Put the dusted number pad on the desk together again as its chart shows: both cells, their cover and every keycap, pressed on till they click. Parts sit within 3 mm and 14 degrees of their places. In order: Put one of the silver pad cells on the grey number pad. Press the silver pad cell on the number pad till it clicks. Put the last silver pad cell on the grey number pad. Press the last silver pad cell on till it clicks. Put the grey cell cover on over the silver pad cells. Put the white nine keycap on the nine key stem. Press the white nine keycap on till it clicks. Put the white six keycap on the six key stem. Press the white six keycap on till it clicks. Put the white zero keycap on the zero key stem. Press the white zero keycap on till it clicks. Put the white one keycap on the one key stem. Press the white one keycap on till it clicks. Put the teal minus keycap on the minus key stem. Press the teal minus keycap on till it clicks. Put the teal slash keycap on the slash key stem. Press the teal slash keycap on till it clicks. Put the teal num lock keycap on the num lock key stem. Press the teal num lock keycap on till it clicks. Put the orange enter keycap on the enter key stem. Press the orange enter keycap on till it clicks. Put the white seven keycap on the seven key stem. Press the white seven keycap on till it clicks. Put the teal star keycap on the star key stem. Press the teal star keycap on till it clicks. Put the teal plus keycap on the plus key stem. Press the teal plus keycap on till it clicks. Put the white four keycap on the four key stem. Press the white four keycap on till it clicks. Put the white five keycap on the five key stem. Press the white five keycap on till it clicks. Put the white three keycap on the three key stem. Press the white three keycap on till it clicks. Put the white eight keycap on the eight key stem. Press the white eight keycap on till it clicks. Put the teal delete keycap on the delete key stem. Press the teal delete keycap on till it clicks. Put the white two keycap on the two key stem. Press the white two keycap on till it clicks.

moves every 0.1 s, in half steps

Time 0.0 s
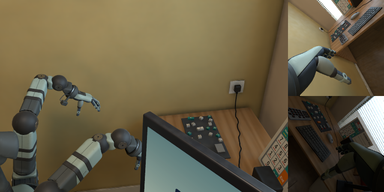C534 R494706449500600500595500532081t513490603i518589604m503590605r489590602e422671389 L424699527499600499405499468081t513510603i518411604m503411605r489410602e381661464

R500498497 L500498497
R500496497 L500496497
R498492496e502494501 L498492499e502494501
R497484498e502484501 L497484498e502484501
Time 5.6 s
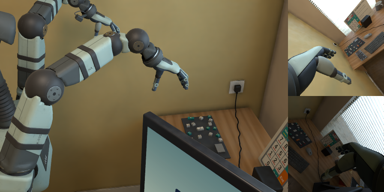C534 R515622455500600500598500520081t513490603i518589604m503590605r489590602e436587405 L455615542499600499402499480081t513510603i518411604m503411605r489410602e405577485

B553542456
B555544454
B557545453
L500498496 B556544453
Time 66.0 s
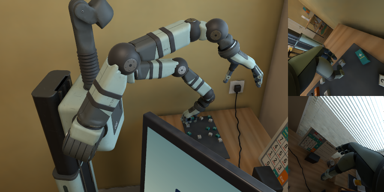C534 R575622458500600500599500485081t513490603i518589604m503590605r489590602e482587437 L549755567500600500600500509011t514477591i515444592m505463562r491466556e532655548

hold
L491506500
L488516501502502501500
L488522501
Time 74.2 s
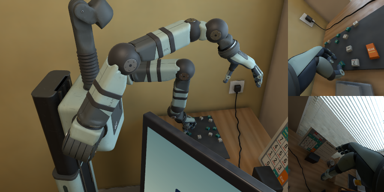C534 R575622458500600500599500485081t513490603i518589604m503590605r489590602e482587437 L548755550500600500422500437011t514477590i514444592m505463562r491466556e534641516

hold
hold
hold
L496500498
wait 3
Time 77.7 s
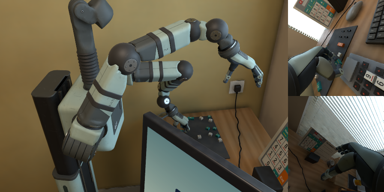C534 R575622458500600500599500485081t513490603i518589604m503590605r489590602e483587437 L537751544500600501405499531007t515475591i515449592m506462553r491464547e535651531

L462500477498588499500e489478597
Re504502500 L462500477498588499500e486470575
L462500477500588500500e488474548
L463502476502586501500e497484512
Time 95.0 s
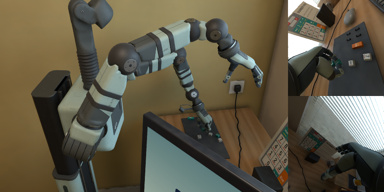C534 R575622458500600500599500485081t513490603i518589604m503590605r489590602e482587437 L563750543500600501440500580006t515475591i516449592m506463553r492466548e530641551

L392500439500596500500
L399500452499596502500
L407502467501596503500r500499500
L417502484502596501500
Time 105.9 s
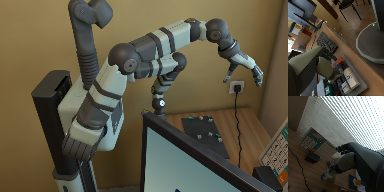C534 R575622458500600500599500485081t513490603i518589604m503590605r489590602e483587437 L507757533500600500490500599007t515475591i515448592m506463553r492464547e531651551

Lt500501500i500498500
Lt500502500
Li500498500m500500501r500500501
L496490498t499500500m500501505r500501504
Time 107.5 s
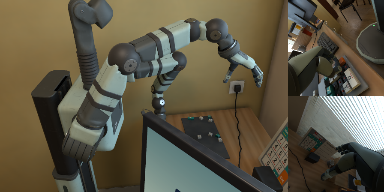C534 R574622458500600500599500485081t513490603i518589604m503590605r489590602e483587437 L507756533500600500490500599000t514466590i516457591m506464562r492466555e531650551

L498518499t501498498i501504498m500500498r500500498
L498518499t501495497i501506497m500500497
Li501506497r500500497
Lm500500497
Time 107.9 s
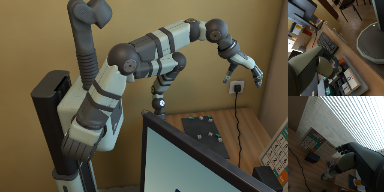C534 R574622458500600500599500485081t513490603i518589604m503590605r489590602e483587437 L508756532500600500490500599000t514467589i517458589m506464559r492466553e531650551

Lr500500498
L496512503m500500497r500500498
L496502503
L499490502t501494499i500505499m500500498r500500498
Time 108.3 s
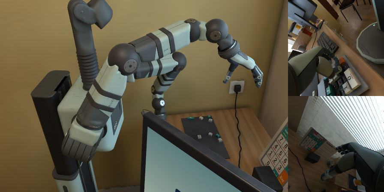C534 R575622458500600500599500485081t513490603i518589604m503590605r489590602e483587437 L508756533500600500490500599000t514466589i517458590m506464556r492466551e531650551

L510482503t500498499i499502499m500500501r500499500
L530474503t500506502i498493501m500500504r500500503
L557476505t500510502i498486501m499500505r500500505
L585480508500502500500t500510502i498487501m500500502
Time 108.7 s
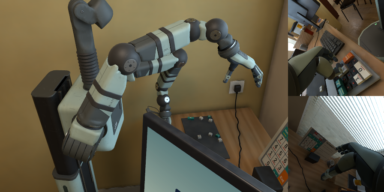C534 R574621458500600500599500485081t513490603i518589604m503590605r489590602e483587437 L516752534500600500490500599004t514473591i515449591m505464560r492466554e531644549

L610490511500506500500t500507500m500500502
L626500514498506499500t500503499m500500502r500500501
L620508513498506499500
L600514513501506498500
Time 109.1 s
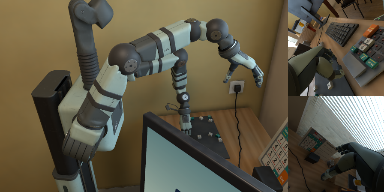C534 R575622458500600500599500485081t513490603i518589604m503590605r489590602e483587437 L539752537499600499494501600011t514477591i514444592m505464562r492466555e531643549

L570514507
L543512503501502498500
L520506501
hold
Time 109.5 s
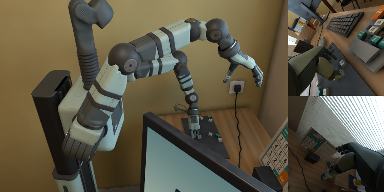C534 R575622458500600500599500485081t513490603i518589604m503590605r489590602e482587437 L550755539500600500496500600011t514478591i514444592m505464562r492466555e531648550

hold
L498498499
L498500499
L495508496500502500500
L493518492
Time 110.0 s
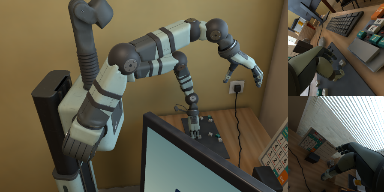C534 R575622458500600500599500485081t513490603i518589604m503590605r489590602e482587437 L549757539500600500497500600011t514478591i514444592m505464562r492466555e531649550

L492520494500502500500
L495518496
L498514499
L498508499t500498500i500502500
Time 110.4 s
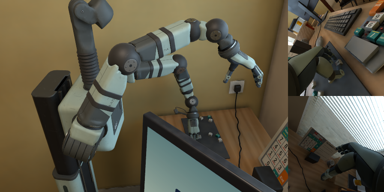C534 R575622458500600500599500485081t513490603i518589604m503590605r489590602e482587437 L549760538500600500497500600011t514478591i514444592m505464562r492466555e531653550

Lt500495500i500505500
hold
Li500505500
Lt500503500i500502500
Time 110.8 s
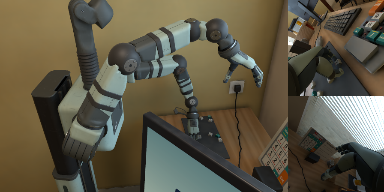C534 R575622458500600500599500485081t513490603i518589604m503590605r489590602e482587437 L549761538500600500497500600006t514474591i515448592m505464562r492466555e531653550

Lt500500498i500503498
L498500499t501497497i501504497m500500498r500500498
Lt501494498i501505497m500500497
L498496499r500500497
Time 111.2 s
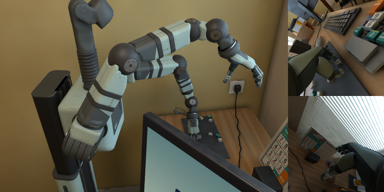C534 R575622458500600500599500485081t513490603i518589604m503590605r489590602e482587437 L549761538500600500497500600006t515475590i515449591m505464560r492466554e531653550

L498486499t500494498i501507497m500500497
L496476498r500500498
L494466499500490500500m500500497r500500498
L493460501500478500500r500500498
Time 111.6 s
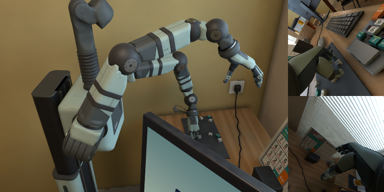C534 R575622458500600500599500485081t513490603i518589604m503590605r489590602e482587437 L549756538500600500493500600006t514475591i515449591m505464556r492466551e531649550

L489460504500460500500
L484466506500442500500m500500498r500500498
L480480506500424500500
L478492509500412500500
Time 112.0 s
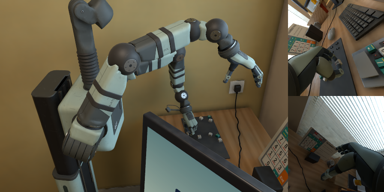C534 R575622458500600500599500485081t513490603i518589604m503590605r489590602e482587437 L545750540500600500449500586006t514475591i515449591m505464554r492466549e529639553

L476498508500406500500m500499499r500499498
L476498508500404500500
L476498508498402499500
L476498508499406497500
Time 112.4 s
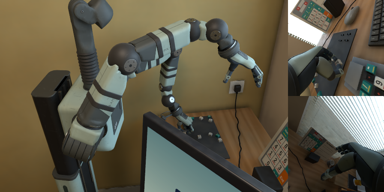C534 R575622458500600500599500485081t513490603i518589604m503590605r489590602e483587437 L541750541500600499406500533007t514475591i515449591m505463553r492465547e526637559

L479498507501420498500
L482498505500434500500
L486500502500442500500
L486500502500446500500e510494478
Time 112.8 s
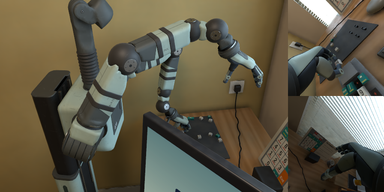C534 R575622458500600500599500485081t513490603i518589604m503590605r489590602e483587437 L537751542500600500401500486007t514475591i515449591m505463553r492465547e526636558

L488498503500452500500e513504468
L488498503500458500500e516512466
L488498503500460500500e516524466
L488498503500458500500e517538470
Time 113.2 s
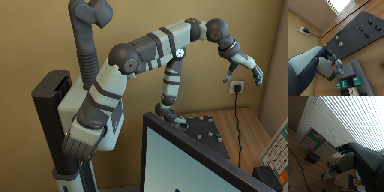C534 R575622458500600500599500485081t513490603i518589604m503590605r489590602e483587437 L535750543500600499410500457007t514475591i515449591m505463553r492465547e529638552

L487500505500450500500e517546464
L486500506500440500500e519542451
L484500506502434501500e516532448
Re505504503 L480500506502424501500e514512443
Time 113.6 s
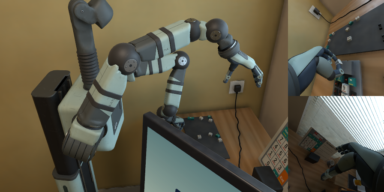C534 R575622458500600500599500485081t513490603i518589604m503590605r489590602e483587437 L532750544500600499436500423007t514475591i515449591m505463553r492465547e533646544

L476500508500412500500e510502452
L468500511500410500500e504494473
L460502514499418502500e502494483
L455504516499434502500
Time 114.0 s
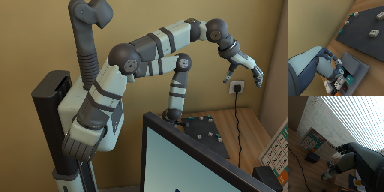C534 R575622458500600500599500485081t513490603i518589604m503590605r489590602e483587437 L526751547500600500491500400007t514475591i515449591m505463553r492465547e534645537

L455506516502452501500
L458506513500472500500
L465506512500488500500
L477504507
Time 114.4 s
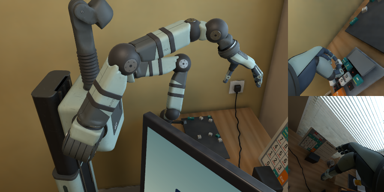C534 R575622458500600500599500485081t513490603i518589604m503590605r489590602e483587437 L518752549500600500509500400007t514475591i515449591m505463553r492465547e534647540

hold
hold
L498498499
hold
L496506498500498500500t500493497i501506498m500499499r500499500
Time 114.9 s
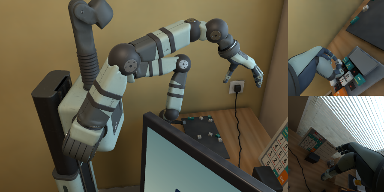C534 R575622458500600500599500485081t513490603i518589604m503590605r489590602e483587437 L517752549500600500509500400007t514475591i515449591m505463553r492465547e534648540

L496514498500496500500
L496518498
L496514498
L498510499
